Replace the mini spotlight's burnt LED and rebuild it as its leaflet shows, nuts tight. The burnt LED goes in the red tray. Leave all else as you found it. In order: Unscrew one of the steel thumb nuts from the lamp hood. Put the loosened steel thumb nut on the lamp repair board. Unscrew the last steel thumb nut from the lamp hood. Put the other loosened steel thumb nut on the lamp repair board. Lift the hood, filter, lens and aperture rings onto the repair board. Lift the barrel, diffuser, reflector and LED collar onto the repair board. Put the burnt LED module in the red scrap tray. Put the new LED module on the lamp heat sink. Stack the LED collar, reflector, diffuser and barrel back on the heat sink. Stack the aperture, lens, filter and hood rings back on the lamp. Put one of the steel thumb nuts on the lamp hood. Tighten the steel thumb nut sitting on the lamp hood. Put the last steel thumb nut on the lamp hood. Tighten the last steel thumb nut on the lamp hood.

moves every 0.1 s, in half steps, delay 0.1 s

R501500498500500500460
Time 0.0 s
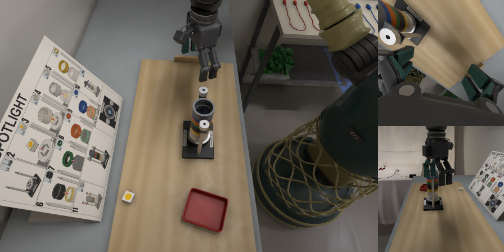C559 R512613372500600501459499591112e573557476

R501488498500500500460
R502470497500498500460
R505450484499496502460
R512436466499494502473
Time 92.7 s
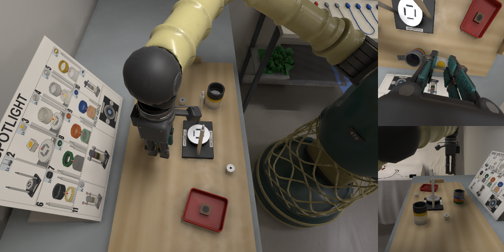C559 R490617310499600499483499401025e539572420

R570448569502488497500e526484577
R570454569500490497500e527488575
R567468564500490497500e527494572
R559484557501492498500e521500563
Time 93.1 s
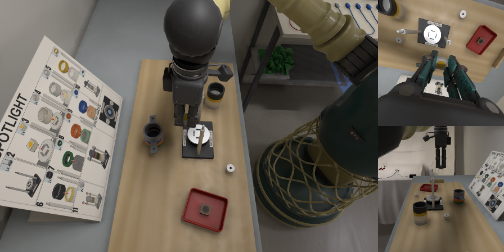C559 R505605325499600499492499400025e545568437

R541504538501492498500
R522518520501492498500
R508516506
hold
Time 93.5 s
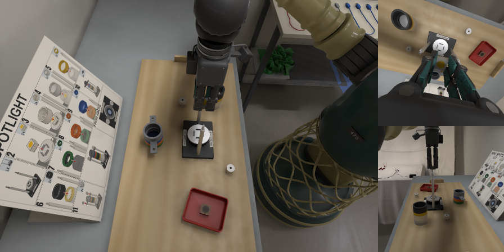C559 R514605334499600499498499400025e548569447

hold
hold
hold
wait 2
R502520501
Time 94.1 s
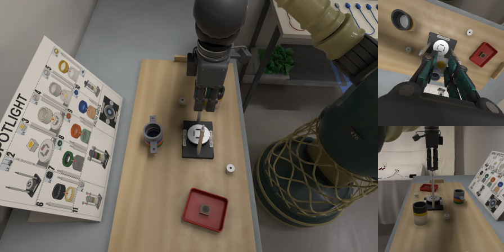C559 R514606334500600500498500400025e548569448

R502544501
R500570500e488530508
R498588499e485538509
R498598499e485540509
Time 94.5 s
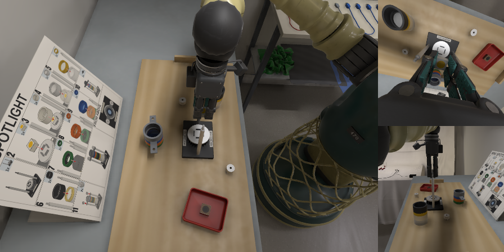C559 R515618334500600500499500400025e547573449

R500594500e487538507
R502574501e491530508
R503552500e493520505
R501532498
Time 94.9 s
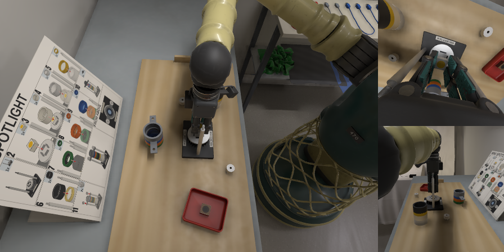C559 R514636334500600500498500400025e544581451

R501518498
R501508498
hold
hold
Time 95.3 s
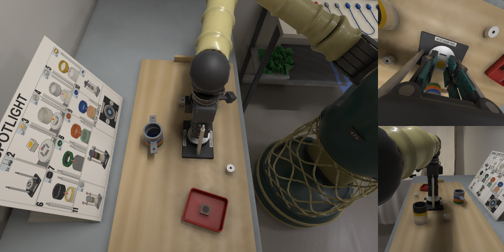C559 R514640334500600500499500400025e543582451

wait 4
R502502501501502498500
R503506500501508498500
R501508498500508500500
R501506498
R501504498
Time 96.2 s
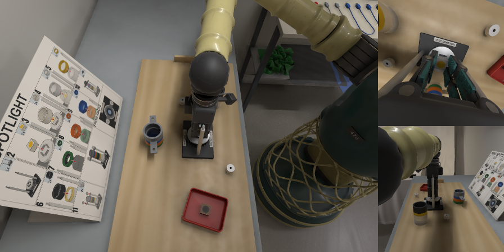C559 R515641334500600500495500400025e543582451

R500502500
R500502500
R500504500
R500506500
R500510500
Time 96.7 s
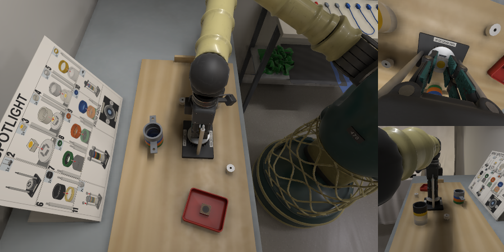C559 R515642334500600500495500400025e543583451

hold
hold
hold
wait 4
R500502500500502500511
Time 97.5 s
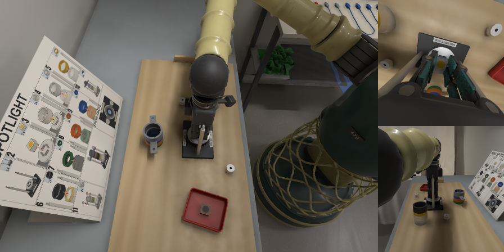C559 R515643334500600500495500400025e543583451

hold
hold
hold
R501496498
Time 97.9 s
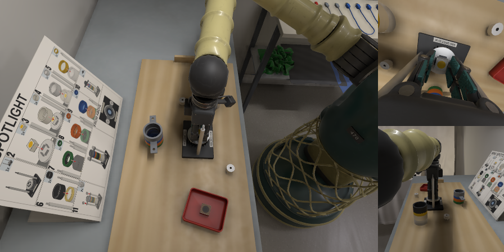C559 R515643334500600500494500400036e543583451

R500480500
R500458500e504490498
R503430500e508480496
R503408500e512466494
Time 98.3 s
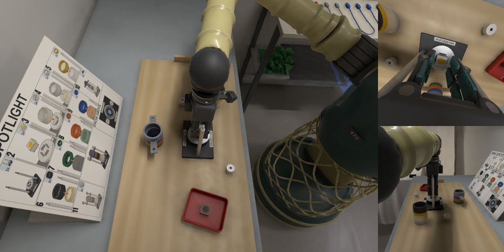C559 R515637334500600500494500400036e543582451

R501396498e513458490
R501396498e514458488
R505398509500504500500e518462497
R510400523500510500534e522464508
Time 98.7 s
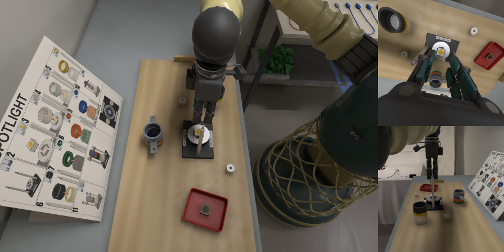C559 R515615334500600499493499400036e546573449

R520416549500514500500e528474532
R528440571501516498500e532490556
R532474587501518498500e535508574
R536506593502520501500e537524586
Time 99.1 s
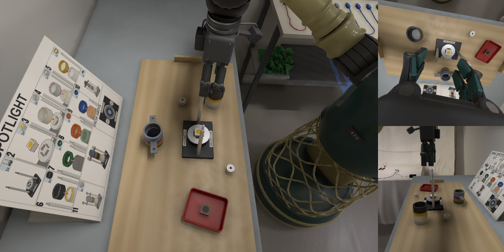C559 R520598347500600499482499402070e552568457

R535536587502522501500e534538586
R532558579501522498500
R526578564501522498500
R520588549501522498500
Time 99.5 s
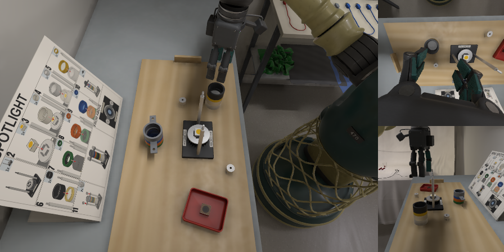C559 R527608365499600499466499406070e560576475

R514588534501518498500e510550542
R509582520501516498500
R505566509501516498500
R503546502500514500500
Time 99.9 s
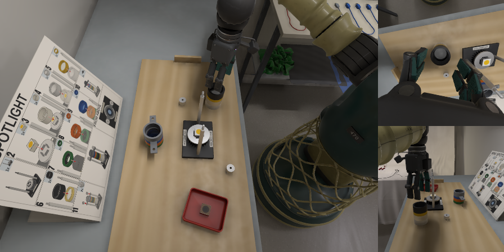C559 R529626372500600500453500412070e563586485

R503522500
R500506500500502500500
hold
hold
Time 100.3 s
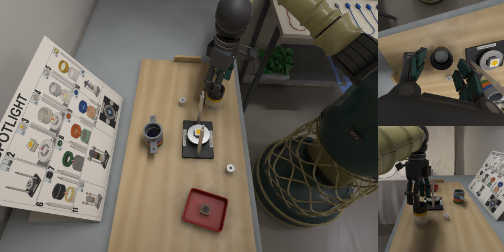C559 R529631372500600500449500414070e563588487

R501500498
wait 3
R502518497
R502540497
R501564498
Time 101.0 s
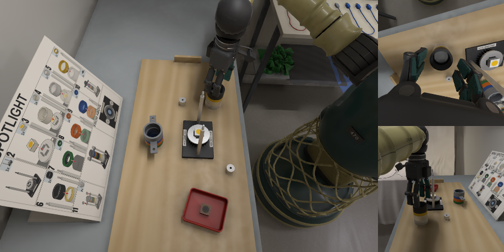C559 R529632372500600500449500414070e563588486

R501576498e493530505
R501568498
R500550500
R502530501
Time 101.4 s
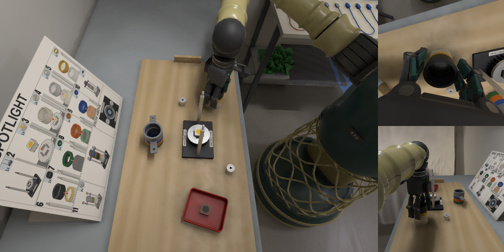C559 R529647372500600500449500414070e562593487

R501518498
hold
hold
R500498500500500500472
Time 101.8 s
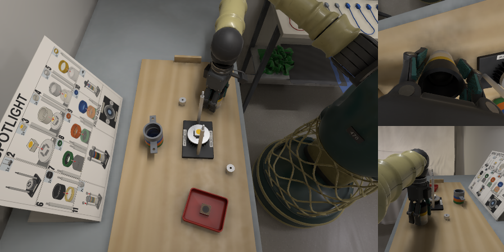C559 R530652372500600500449500414070e562595487

hold
hold
hold
hold
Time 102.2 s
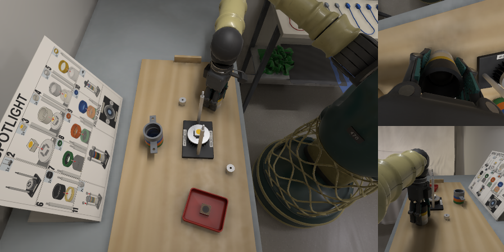C559 R529652372500600500449500414056e562595487

hold
R501480498
R501456498
R501428498500504500500e504480495
R499408494500508500500e502472491
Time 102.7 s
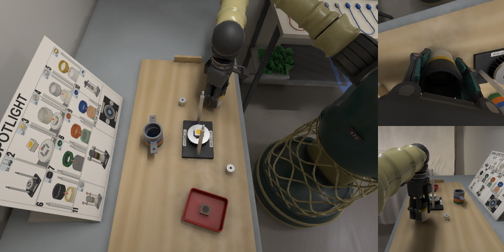C559 R529646372500600500449500414056e562593487

R496398486500510500500e499460482
R493398479500510500500e495452471
R491400470500512500500e492448463
R489404463500514500500e488446454
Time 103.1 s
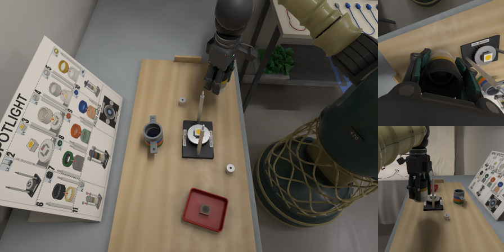C559 R528624369500600499442500418056e562585484

R483410453502514501500e485444445
R478416444502516501500e484442436
R474426433500516500500e481444428
R472440423500516500500e478448421
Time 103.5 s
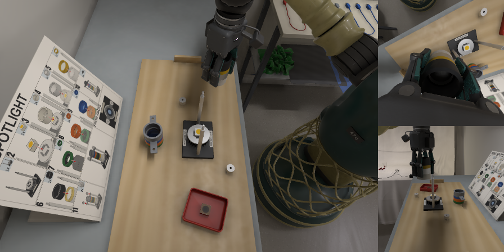C559 R524605358500600500433500426056e559573472

R468464413500516500500e475456416
R466488411499514502500e474468418
R472520426499512502500e476486434
R480542448499512502500e480502458
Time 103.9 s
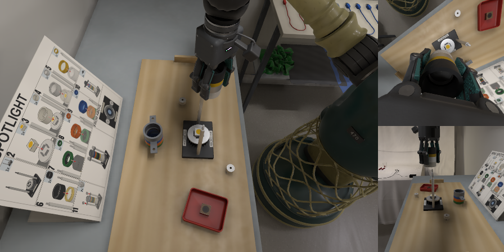C559 R517599339501600500425501434056e554563453

R488546473499510502500e487510482
R496536489499508502500
R501518498
R502504501500502500500
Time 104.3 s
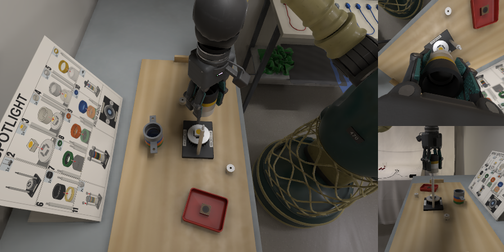C559 R515608334500600500421500439056e551564447

hold
hold
hold
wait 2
R500514500
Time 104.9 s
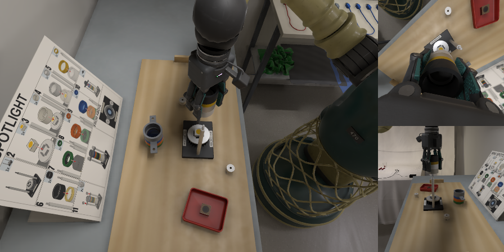C559 R515608334500600500420500440056e551564448

R500536500
R500562500e490526510
R500578500e486534512
R500582500e487532510
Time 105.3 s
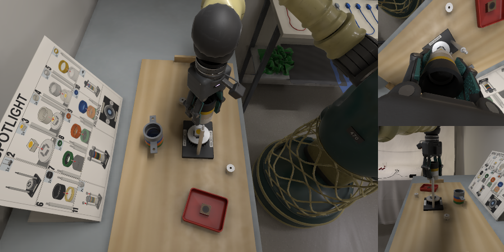C559 R514618334500600500420500440056e549567448

R503576500e488528506
R503560500
R501542498
R500524500
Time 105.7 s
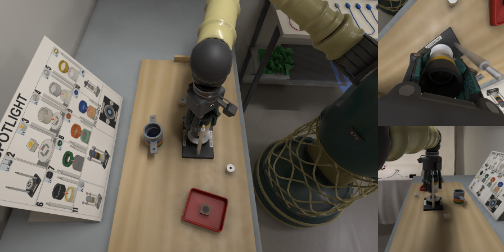C559 R515634334500600500420500440056e547573450

R501512498
R503504500
hold
R500498500
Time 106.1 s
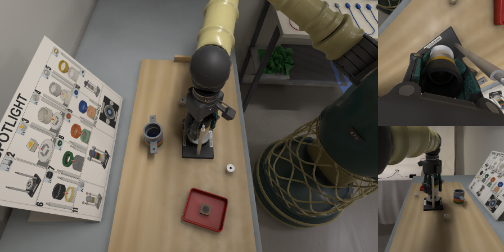C559 R515637334500600500420500440056e546575450

hold
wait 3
R501500498
R502504497
R502506497
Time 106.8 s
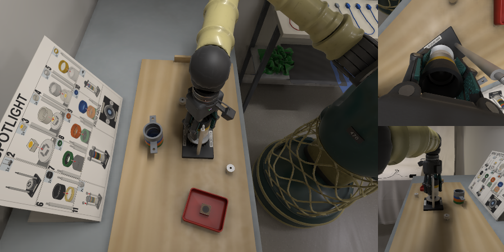C559 R514637334500600500420500440056e546575450

R501504498
R500502500
R500502500
R501504498
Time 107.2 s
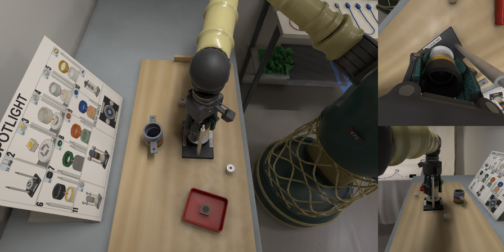C559 R515639334500600500420500440056e546575450

R501504498
R501506498
R503508500
R500510500
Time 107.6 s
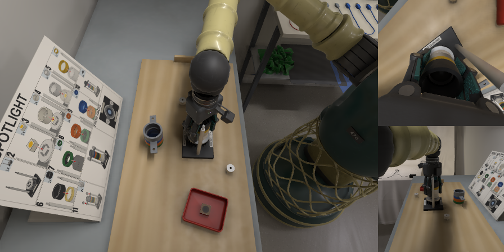C559 R515640334500600500420500440056e546575449

R500508500e496512502
R500506500
hold
hold
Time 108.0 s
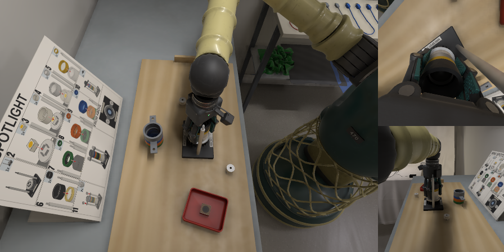C559 R515642334500600500420500440056e545577450

R501502498500500500514
hold
hold
hold
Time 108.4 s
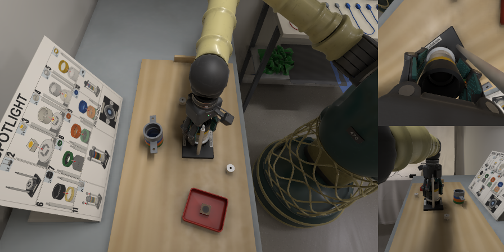C559 R515642334500600500420500440070e545577450

R500496500
R500478500
R501454498
R503424500
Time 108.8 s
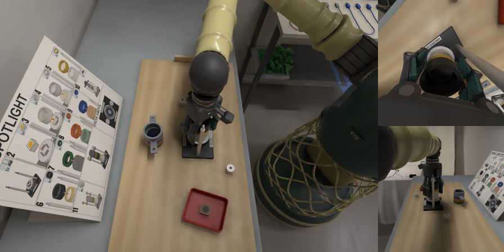C559 R514639334500600500420500440070e545576450

R503402500e514468498
R501392498e515466494
R498394499e516462490
R490398497500506500500e514462486
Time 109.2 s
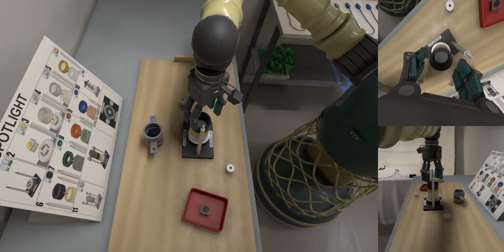C559 R515618334500600500420500440070e548569449

R477416497500514500500e511468480
R448460497500518500500e500484474
R424504496502522501500e487502472
R416542497502526501500e478516473
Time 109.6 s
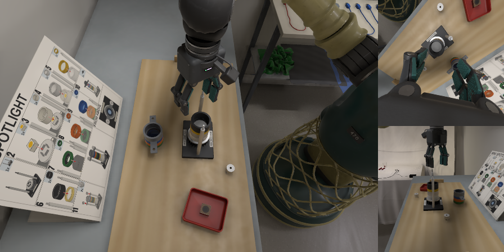C559 R507604333500600499414500448070e550563445

R418566496500528500500e477524474
R424580496500528500500e478530477
R428584497500528503500e476532478
R438582497500528503500e478530483
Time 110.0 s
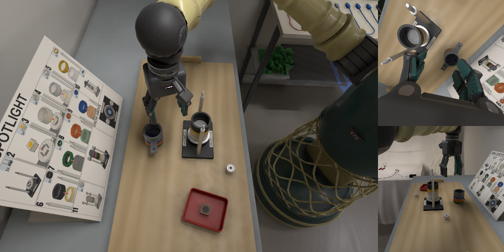C559 R489618332501600500405501467070e546568439

R453572498499526502500e481528485
R468556498499522502500
R483540499500516503500
R494520498500510503500
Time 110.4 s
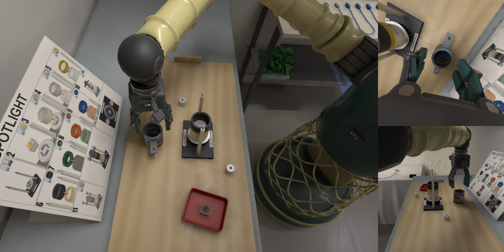C559 R480632332500600500401500485070e542573436

R501506498500504500500
hold
R500500500
hold
hold
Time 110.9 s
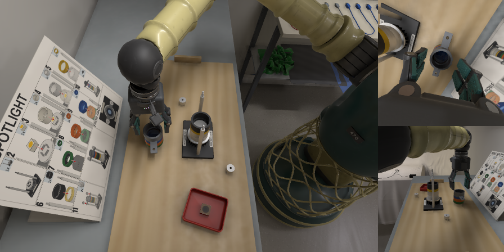C559 R479634332500600500401500488070e541574435

hold
R501516498
R500536497500502500500
R500558497e490524502
R500568500e488530506
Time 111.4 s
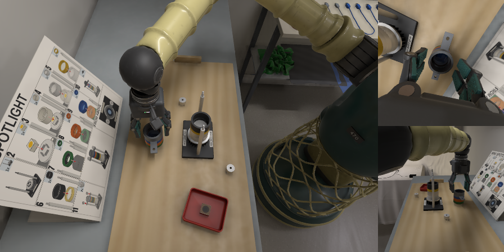C559 R479639332500600500401500489070e541575435

R500560500e491526505
R501542498
R501528498
R500516500
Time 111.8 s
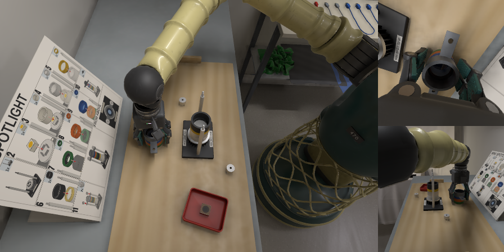C559 R479651332500600500401500489070e539580435

R502508501
hold
hold
R500498500500500500472
hold
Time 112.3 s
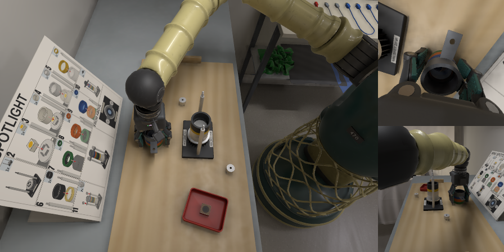C559 R479653332500600500401500489070e538581436

hold
R501498498
hold
hold
hold
